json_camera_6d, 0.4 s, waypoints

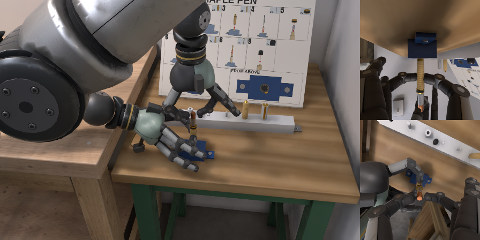R 30 -7 776, 6 78 62, 96 -22 19, 16, tips 0 -18 129, 23 94 136, 0 16 131, -23 94 137. L 38 37 809, 94 27 21, 3 -68 73, 7, tips 0 14 128, 23 -77 145, 0 -11 130, -23 -77 145. Base. Camera 1405, -4 -79 -61
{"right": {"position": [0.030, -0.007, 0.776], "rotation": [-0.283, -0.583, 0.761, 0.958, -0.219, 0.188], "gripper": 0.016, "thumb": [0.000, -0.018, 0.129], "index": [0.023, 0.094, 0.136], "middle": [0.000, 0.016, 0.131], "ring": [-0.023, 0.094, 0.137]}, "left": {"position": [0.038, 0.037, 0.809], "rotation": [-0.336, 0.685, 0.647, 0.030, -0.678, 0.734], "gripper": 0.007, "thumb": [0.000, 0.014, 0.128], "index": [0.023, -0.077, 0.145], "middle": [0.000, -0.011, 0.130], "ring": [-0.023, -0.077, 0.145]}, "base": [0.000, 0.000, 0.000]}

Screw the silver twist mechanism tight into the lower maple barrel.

{"right": {"position": [0.030, -0.007, 0.776], "rotation": [-0.613, -0.463, 0.640, 0.788, -0.414, 0.456], "gripper": 0.016, "thumb": [0.000, -0.018, 0.129], "index": [0.023, 0.102, 0.130], "middle": [0.000, 0.015, 0.131], "ring": [-0.023, 0.102, 0.130]}, "left": {"position": [0.037, 0.036, 0.810], "rotation": [-0.337, 0.683, 0.648, 0.029, -0.680, 0.732], "gripper": 0.000, "thumb": [0.000, -0.001, 0.120], "index": [0.023, -0.077, 0.145], "middle": [0.000, 0.018, 0.103], "ring": [-0.023, -0.077, 0.145]}, "base": [0.000, 0.000, 0.000]}
